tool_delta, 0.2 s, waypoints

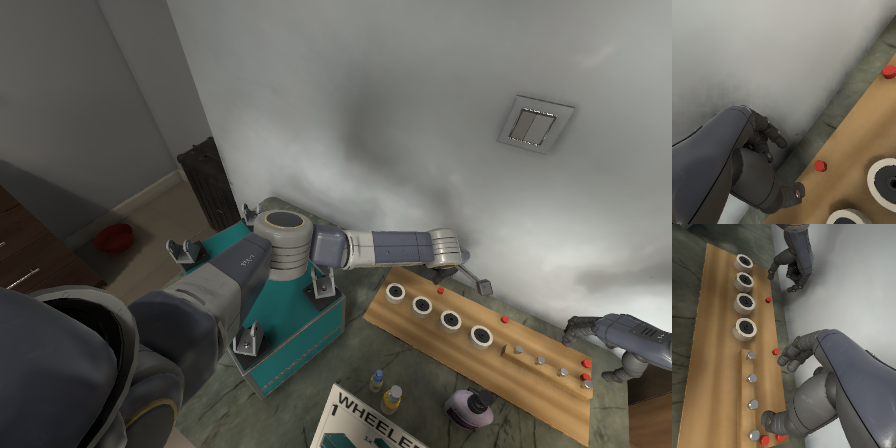R 474 578 192, 1 100 0, -47 0 88, 57, tips 15 11 125, 23 82 126, 6 83 125, -10 40 66, -21 39 60. L 281 655 425, -7 99 8, -77 0 -64, 30, tips 15 -16 124, 15 -77 125, 6 -43 74, -10 -40 66, -22 -39 59. Base. Camera 740, 0 74 68, 100 0 0

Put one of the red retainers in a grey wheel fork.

R500500500500500500501t500499500i500500500r500500499l500500500 L502499506500500500493t500495500i500505500m501500501r500500500l500500500 B500500500
